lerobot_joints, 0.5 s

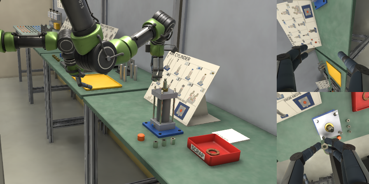R joints -23 19 91 30 -84 132, 553 40 232, 0 -1 -100, -26 -97 1, 5, tips 0 -11 144, 12 13 146, -12 11 146. L joints -17 -37 129 -21 -83 13, 363 228 187, 81 13 -56, -58 28 -77, 80, tips 0 49 145, 12 -48 147, -12 -48 147. Torso joints 833. Base. Camera -93 -1100 569, 43 85 -30, 90 -44 4
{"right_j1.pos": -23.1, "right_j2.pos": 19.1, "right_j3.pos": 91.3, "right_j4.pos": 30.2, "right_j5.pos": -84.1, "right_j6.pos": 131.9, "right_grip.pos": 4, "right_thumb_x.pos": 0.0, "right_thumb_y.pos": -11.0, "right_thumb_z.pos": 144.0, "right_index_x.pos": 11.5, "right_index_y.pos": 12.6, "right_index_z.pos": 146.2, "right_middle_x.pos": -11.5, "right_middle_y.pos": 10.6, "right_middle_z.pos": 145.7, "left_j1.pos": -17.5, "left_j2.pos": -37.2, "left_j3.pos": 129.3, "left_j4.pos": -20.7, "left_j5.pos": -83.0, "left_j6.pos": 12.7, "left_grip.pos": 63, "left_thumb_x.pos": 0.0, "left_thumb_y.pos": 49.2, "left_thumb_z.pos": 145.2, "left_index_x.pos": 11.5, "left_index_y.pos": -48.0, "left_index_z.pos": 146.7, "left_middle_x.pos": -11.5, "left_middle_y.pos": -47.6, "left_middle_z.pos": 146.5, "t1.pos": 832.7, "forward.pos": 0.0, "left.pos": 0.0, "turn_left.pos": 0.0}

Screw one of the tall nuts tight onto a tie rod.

{"right_j1.pos": -23.1, "right_j2.pos": 18.6, "right_j3.pos": 90.1, "right_j4.pos": 30.5, "right_j5.pos": -82.4, "right_j6.pos": 130.9, "right_grip.pos": 0, "right_thumb_x.pos": 0.0, "right_thumb_y.pos": 1.0, "right_thumb_z.pos": 139.0, "right_index_x.pos": 11.5, "right_index_y.pos": -2.4, "right_index_z.pos": 140.2, "right_middle_x.pos": -11.5, "right_middle_y.pos": 0.5, "right_middle_z.pos": 141.7, "left_j1.pos": -17.5, "left_j2.pos": -37.2, "left_j3.pos": 129.3, "left_j4.pos": -20.7, "left_j5.pos": -83.0, "left_j6.pos": 12.7, "left_grip.pos": 64, "left_thumb_x.pos": 0.0, "left_thumb_y.pos": 49.4, "left_thumb_z.pos": 145.2, "left_index_x.pos": 11.5, "left_index_y.pos": -47.6, "left_index_z.pos": 146.4, "left_middle_x.pos": -11.5, "left_middle_y.pos": -47.3, "left_middle_z.pos": 146.4, "t1.pos": 832.7, "forward.pos": -0.1, "left.pos": 0.0, "turn_left.pos": 0.0}
